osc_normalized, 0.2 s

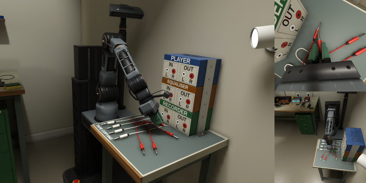R 505 25 66, 45 34 -83, 62 -79 1, 12. Base. Camera 1090 -531 431, -77 57 -28, 58 81 6

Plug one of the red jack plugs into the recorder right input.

[-0.084, 0.036, -0.015, -0.003, 0.011, 0.373, 1.00, 0.000, 0.000, 0.000]
